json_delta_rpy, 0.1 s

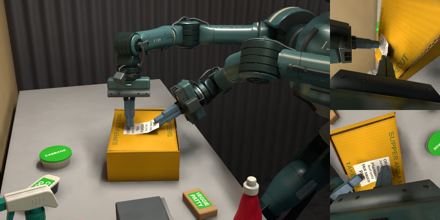R 566 -144 107, 5 17 -98, 97 -25 0, 0. L 485 -131 106, 90 11 -42, -43 12 -89, 0. Base. Camera 760 826 577, -27 -88 -40, -96 29 0

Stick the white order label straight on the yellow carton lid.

{"right": {"position": {"x": 0.2, "y": -0.2, "z": -3.9}}}
